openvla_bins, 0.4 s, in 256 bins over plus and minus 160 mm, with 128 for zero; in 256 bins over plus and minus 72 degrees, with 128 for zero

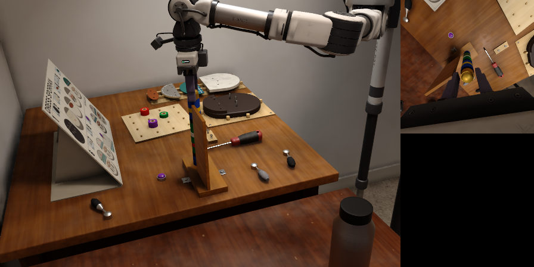R -19 -105 1090, 8 87 48, 12 -49 87, 37. Base. Camera 659, -7 -88 -48

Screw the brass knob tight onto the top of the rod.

128 127 128 126 101 113 86 128 128 128
